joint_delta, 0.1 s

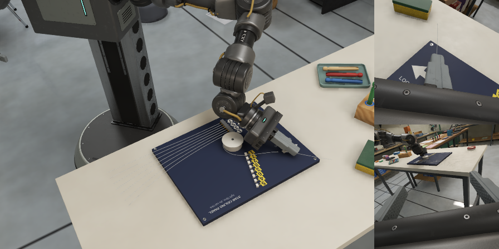R joints 34 43 -22 129 -48 12 -108, 439 -92 953, 14 99 -7, 99 -14 1, 110. L joints 58 86 -74 95 -61 -67 -15, 410 806 810, 21 87 -44, 97 -24 0, 0. Torso joints 578. Camera 1109 834 1573, -66 -30 -69, -33 94 -9

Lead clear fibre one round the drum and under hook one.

L499501500503498500503531
